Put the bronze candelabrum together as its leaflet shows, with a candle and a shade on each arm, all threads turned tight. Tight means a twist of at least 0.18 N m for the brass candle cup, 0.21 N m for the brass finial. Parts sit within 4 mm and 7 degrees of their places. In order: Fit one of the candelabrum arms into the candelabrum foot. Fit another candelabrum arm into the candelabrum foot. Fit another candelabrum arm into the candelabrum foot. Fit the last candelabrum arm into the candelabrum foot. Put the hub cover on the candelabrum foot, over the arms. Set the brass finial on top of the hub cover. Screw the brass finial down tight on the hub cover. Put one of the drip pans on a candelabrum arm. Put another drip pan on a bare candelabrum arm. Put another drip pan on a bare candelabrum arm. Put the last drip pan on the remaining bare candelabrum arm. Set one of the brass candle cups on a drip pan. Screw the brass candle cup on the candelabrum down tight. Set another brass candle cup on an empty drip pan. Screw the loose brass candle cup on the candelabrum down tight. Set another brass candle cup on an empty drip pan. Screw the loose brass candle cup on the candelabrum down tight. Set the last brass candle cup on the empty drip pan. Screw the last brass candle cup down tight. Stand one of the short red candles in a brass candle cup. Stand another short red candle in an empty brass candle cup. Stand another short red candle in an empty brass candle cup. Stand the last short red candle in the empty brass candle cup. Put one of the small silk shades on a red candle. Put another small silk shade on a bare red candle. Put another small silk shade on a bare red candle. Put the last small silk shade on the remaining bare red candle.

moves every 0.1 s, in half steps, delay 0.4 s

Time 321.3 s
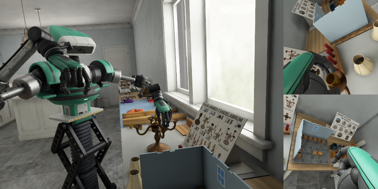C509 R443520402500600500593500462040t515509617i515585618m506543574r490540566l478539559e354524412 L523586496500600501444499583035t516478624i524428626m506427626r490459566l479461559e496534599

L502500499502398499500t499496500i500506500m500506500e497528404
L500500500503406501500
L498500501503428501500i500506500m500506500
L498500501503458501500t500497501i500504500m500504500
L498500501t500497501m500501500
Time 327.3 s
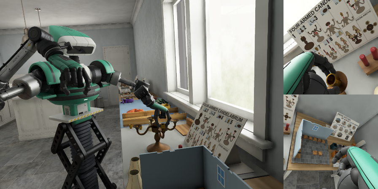C509 R443520402500600500593500462040t515509617i515585618m506543574r490540566l478539559e354524412 L523586495500600499406500466027t515475624i523433625m507433625r490460566l479461559e496543572

L500500500500592500500t501490498i499507499m499508498r500500497l501500498
L499498503500606500500t500492498i499505499m500506499
L498500501498608501500t500491498m500505499r500500497l501500497e499466594
L498500501498608501500t499490497i499505499m500506498r500500497
L498498501498606501500t499488497i499506499r500500497l501500497
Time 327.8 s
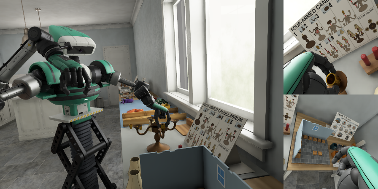C509 R443520402500600500593500462040t515509617i515585618m506543574r490540566l478539559e354524412 L523586495500600501400500490023t515473624i524434625m506435625r490460565l479461559e498539581

L498498501498600501500t499487496i499507498m500508497r500500497
L500500500498594501500t499487496i499508498r500500497l500500498e501468523
L500500500498592501500i499507498l500500498
L500498500498590501500r500499498l500499498
L502498499498592501500
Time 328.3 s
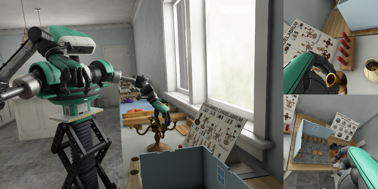C509 R443520402500600500593500462040t515509617i515585618m506543574r490540566l478539559e354524412 L523586496500600501434499575021t516471624i524434625m506435625r490460561l480461555e496532599

L502500499498594501500
L502500499500600500500i499506498m500507497r499499499l500499499
L502498499500604500500
L502498499500608500500
L502500499501608502500t498486496i499507498m500507498r500499499l500499499e507494387
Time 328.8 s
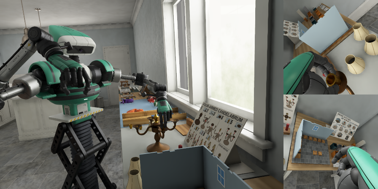C509 R443520402500600500593500462040t515509617i515585618m506543574r490540566l478539559e354524412 L523586495500600500511500599021t516471624i524435625m506436625r491459558l479460552e498530595

L499498498503604501500
L499498498502596499500e496476392
L500498500502578499500t499492498i499504499m500504498
L500498500502548499500t500499500i500501500m500500499
L500498500502524499500t500501500i500499500m500499500
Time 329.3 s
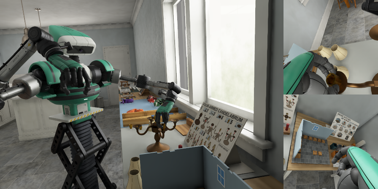C509 R443520402500600500593500462040t515509617i515585618m506543574r490540566l478539559e354524412 L523586495500600499586501551021t516471624i524435625m506436625r490458556l478459551e501531570

Lt500501500i500498500m500498500
Lt499502500i500498500m500498500
Lt500502500i500498500m500497500
Lt500503500i500497500m500496500
Lt499503500i500497500m500496500r500501502l500501503
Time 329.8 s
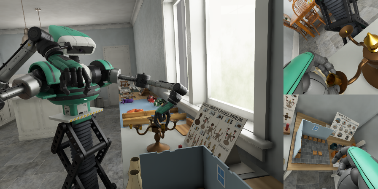C509 R443520402500600500593500462040t515509617i515585618m506543574r490540566l478539559e354524412 L523586495500600499600500505024t517473624i524433625m506434625r490458556l478458551e499528558

Lt499503500m500497500r500502506
L500500500500498500500l501502506
L500500500500492500500i500499500
L498502501500468500500r500500502l500500503
L499502503500432500500t500501500r500500502l500500502e512510576
